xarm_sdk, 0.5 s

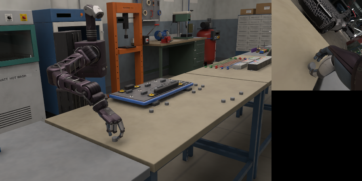R 345 -638 28, 0 0 -100, 94 -35 0, 33, tips 13 17 104, 20 62 105, 5 63 105, -8 34 55, -18 33 49. Base. Camera 611 -1561 468, -18 95 -26, 98 18 -3
arm.set_servo_cartesian([344.7, -638.3, 27.9, -179.8, 0.2, 69.4])
arm.set_gripper_position(343)
arm.move_thumb(12.7, 17.5, 104.2)
arm.move_index(20.1, 61.8, 105.1)
arm.move_middle(5.1, 63.4, 104.9)
arm.move_ring(-8.3, 33.9, 54.6)
arm.move_little(-17.9, 32.7, 49.3)
base.move(0.0, 0.0, 0.0)

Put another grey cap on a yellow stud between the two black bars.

arm.set_servo_cartesian([344.8, -638.4, 13.6, -179.9, 0.2, 69.4])
arm.set_gripper_position(308)
arm.move_thumb(12.6, 20.2, 104.2)
arm.move_index(20.2, 58.0, 105.1)
arm.move_middle(5.1, 59.2, 104.9)
arm.move_ring(-7.9, 33.9, 55.0)
arm.move_little(-17.9, 32.7, 50.0)
